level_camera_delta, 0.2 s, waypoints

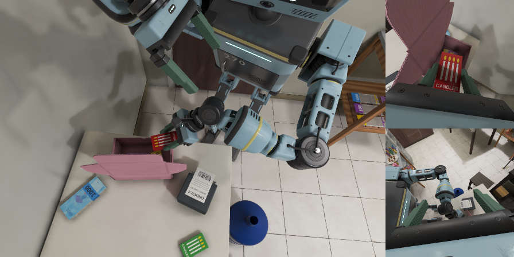R 26 319 294, 64 71 -28, -39 -1 -92, 110. L -79 716 310, -71 68 -17, -24 -1 97, 53. Base. Camera 921, 2 90 44, 100 -2 0

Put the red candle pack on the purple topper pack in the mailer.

R500500500 L461538498500497500499 B500500500
